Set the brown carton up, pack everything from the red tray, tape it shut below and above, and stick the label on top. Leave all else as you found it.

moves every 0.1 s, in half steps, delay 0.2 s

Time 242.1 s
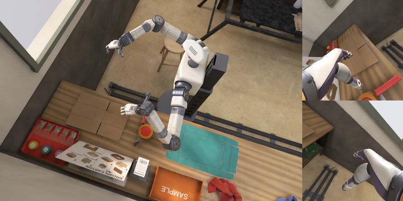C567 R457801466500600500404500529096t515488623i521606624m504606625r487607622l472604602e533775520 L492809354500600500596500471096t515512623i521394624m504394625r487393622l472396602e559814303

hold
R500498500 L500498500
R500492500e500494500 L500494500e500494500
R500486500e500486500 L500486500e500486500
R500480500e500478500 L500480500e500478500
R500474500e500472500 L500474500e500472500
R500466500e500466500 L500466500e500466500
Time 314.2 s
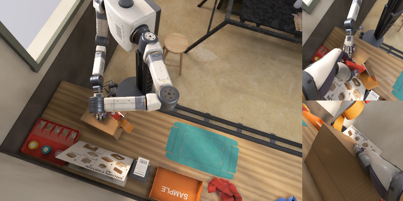C567 R442823359507588453513453413028t551605574i526643598m504653603r482644599l460623585e433788483 L469754332542589483562458434016t517471625i519440625m503440623r488448621l473444609e541702335

Rm500499501r500500498 L481528506507500515500t500460480i504526488m501512495r500498500
Rr500500498 L481510506511500522500
Ri501501498r500500497 L487500503516500531500
Rt498500500i501501497m500499501 L493498501519498537500t500461481i501524489r500503499
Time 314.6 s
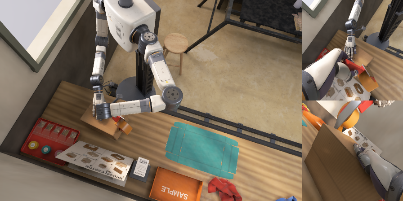C567 R442823359507588453512453413028t552605574i527643598m504653602r482644599l460623585e433788483 L467761333531595489567471431016t515470624i519440625m503440625r488448620l473444609e545704336

Ri501501497r501500497 L494498500515498532500
Ri501501497m501499501r501502496 L494498500511500525500t503463482i500524489m502518491r500502499
Rt499500500i501501497r500501500 Lt506463482i497520491r500499500
Ri501502495r500501501
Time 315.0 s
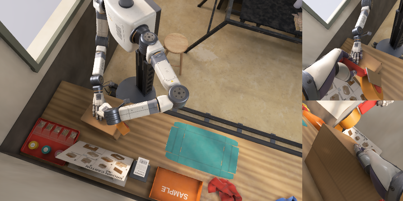C567 R442824359508588454512453412028t549606574i527644597m504653602r483645595l460623585e433787483 L465761334509600499571492430016t508470623i521441625m503436627r487448620l473444609e552706339

Ri501503494 L494498502504500505500t512461482i503522490r501502499
Ri501503494r500499503
Ri501504493r500499502l500501500 Lt512461482i501521491r501503499
Ri501503493
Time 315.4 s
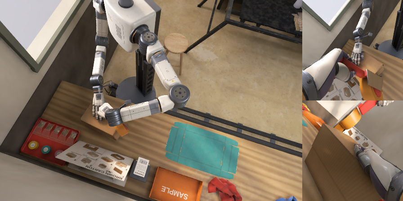C567 R442824359508589454512453412029t549606574i527645595m504654601r482646596l460623584e433787483 L465762334508600500571494430017t508470623i519441625m503437627r487448620l473444609e552706339

Rt500500501i500504492m500498503r500499501l500499501
Ri500500499r500499501l500499501 Lt512460482r500501500
Ri499498504m500497503r499500500l500499501 L494496500
Ri499495509r500499501 L490490498501500504500t513460481i502522490r500499500
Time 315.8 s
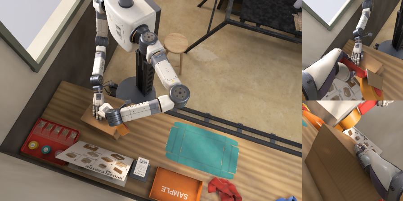C567 R442823359508588454512453413031t549606574i528649588m504654601r482645597l460623585e433788483 L465762334509600500571494430017t509471623i517441625m503437627r487448620l473444609e552706339

Rt500500501i499496506r500500499 L483484499501500502500
Rr501499500 L476474500499502498500t513460481i500520491m502519490r500498500
Rt501499501i500500499m501498503r501500499 L470468499499502496500i494512495r500502499
Ri500500499m501498503r501500498 L463472503495500491500
